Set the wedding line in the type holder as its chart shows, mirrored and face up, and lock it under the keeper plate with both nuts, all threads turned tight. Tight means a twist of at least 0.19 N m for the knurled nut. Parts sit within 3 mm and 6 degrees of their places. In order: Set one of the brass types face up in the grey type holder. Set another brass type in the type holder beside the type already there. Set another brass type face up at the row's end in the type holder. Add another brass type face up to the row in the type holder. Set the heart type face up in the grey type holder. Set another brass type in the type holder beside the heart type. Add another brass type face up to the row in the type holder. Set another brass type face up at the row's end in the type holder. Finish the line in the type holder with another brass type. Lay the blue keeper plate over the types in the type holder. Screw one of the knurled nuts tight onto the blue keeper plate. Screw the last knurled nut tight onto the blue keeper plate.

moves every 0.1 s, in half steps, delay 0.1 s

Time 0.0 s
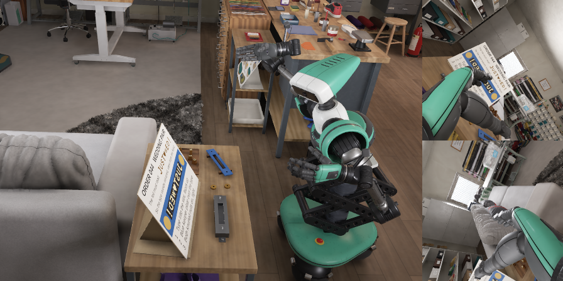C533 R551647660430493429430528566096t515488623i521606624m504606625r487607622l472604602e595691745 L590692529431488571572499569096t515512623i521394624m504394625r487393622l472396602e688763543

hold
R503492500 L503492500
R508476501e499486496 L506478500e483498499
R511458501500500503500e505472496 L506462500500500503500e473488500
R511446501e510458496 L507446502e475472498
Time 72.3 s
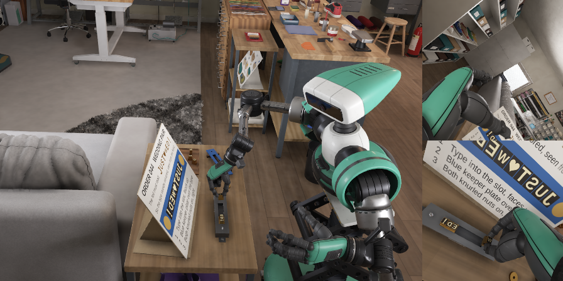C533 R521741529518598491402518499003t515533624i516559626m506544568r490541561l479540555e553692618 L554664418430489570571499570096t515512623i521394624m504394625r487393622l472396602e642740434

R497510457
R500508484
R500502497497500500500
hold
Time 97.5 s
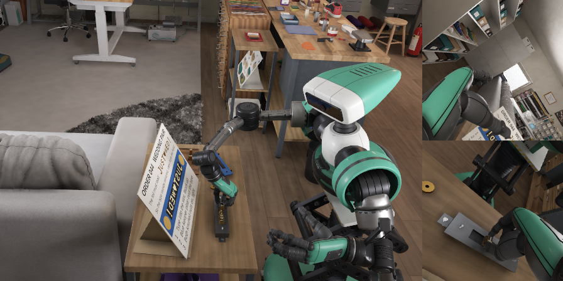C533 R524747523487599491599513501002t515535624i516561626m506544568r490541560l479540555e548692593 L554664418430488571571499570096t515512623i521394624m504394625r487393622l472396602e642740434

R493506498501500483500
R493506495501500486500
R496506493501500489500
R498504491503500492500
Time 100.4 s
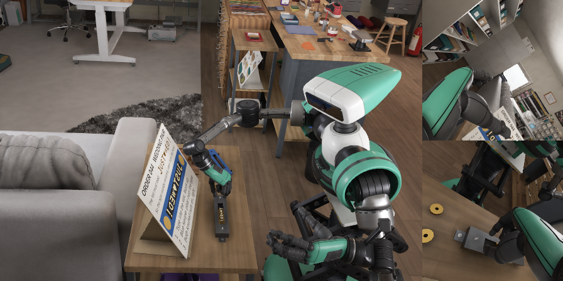C533 R521744538499599490598499478010t515529625i515565626m506544574r490540566l479539559e549693602 L554664418430488571571499570096t515512623i521394624m504394625r487393622l472396602e642740435

R470496620484550506500e555502633
R461498617485550508500e561502614
R452498612485552510500e561500593
R444500605488552511500e557500575
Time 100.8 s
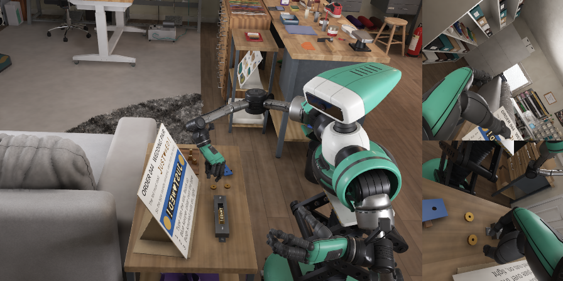C533 R514743563488597481583500444010t515529625i515565626m506544574r490540566l479539559e560694631 L554664418430488571571499570096t515512623i521394624m504394625r487393622l472396602e642740435

R434498601489550512500e550498557
R427500596489550512500e540500542
R416498592489550515500e528498529
R409498588493552517500
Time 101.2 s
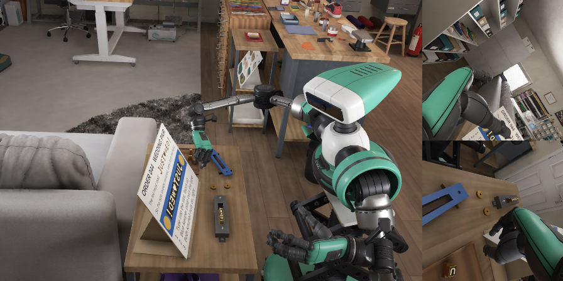C533 R499743584472594480556499417010t515529625i515565626m506544574r490540566l479539559e571694644 L554664418430488571571499570096t515512623i521394624m504394625r487393622l472396602e642740435

R402498583495552518500
R397498574496550517500
R402502564498544515500
R420508546499534514500
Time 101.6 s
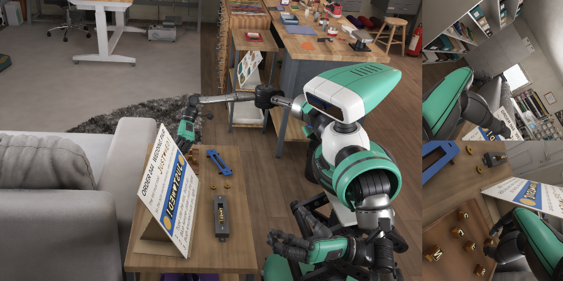C533 R478742602456589490522500403010t515529625i515565626m506544574r490540566l479539559e572694645 L554664418430488570571499570096t515512623i521394624m504394625r487393622l472396602e642740435

R446512529501522510500
R472512511
R490508501501504502500
R497504497501502502500
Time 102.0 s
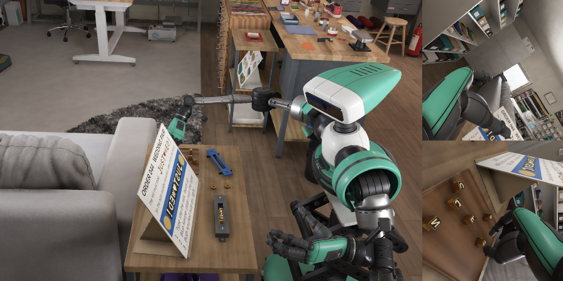C533 R468745608450587496509501400010t515529625i515565626m506544574r490540566l479539559e569696641 L554664418430488570571499570096t515512623i521394624m504394625r487393622l472396602e642740435

hold
hold
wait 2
R496500501500498500500
R492502499
